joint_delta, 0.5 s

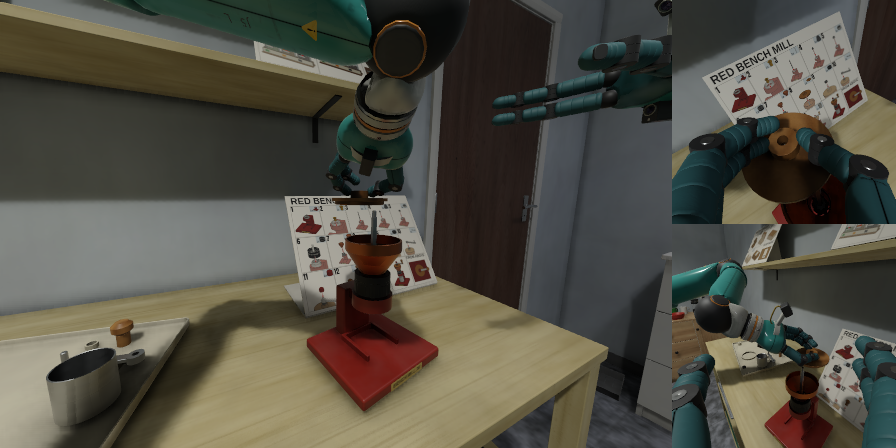R joints 48 45 9 91 121 -82 42, 489 -193 385, 11 99 -7, 99 -10 6, 126, tips 0 -75 146, 12 74 147, -12 74 147. L joints 114 34 -91 104 -138 88 0, 581 2 283, 88 12 -45, -1 -96 -28, 19, tips 0 20 145, 12 -12 145, -12 -20 147. Torso joints 478. Base. Camera 200 9 273, 99 9 -14, 9 -100 0

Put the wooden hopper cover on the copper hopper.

L509461510516513547530485t500494498i500499500m500509497
